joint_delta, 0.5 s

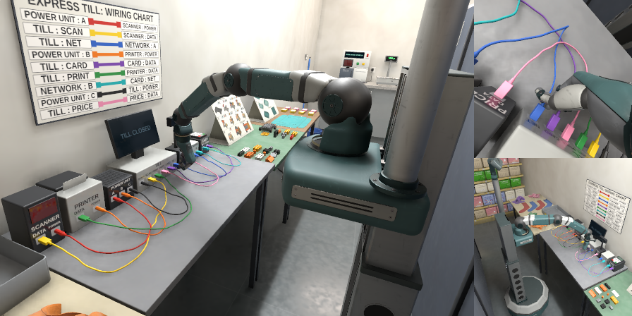R joints 22 81 44 55 162, 697 -266 841, 60 -4 -80, -80 5 -60, 0, tips 53 53 113, 20 42 117, 5 36 70. Torso joints 751. Base. Camera 22 709 1343, 36 -86 -36, -91 -40 5

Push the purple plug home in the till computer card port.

R491435591473508500t501500500i500503503m500500499 B500500500
